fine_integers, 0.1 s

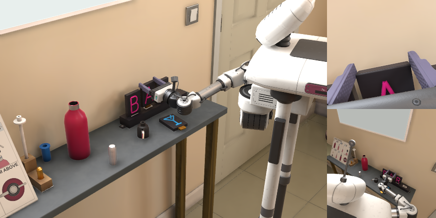R 772 -121 169, 94 -28 19, -28 -96 0, 81. Base. Camera -101 1470 1015, 39 -79 -48, -90 -44 -1
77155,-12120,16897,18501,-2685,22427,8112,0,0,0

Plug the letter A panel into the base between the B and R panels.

77157,-12113,16363,18513,-2687,22427,7112,-10,-7,1
